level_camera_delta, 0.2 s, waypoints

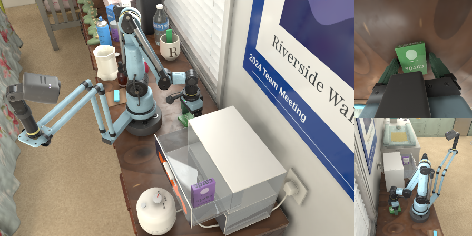R 36 922 887, 0 100 0, 49 0 -87, 84. Camera 937, -2 72 69, 100 2 0

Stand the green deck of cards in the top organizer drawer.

R500500500499499500467
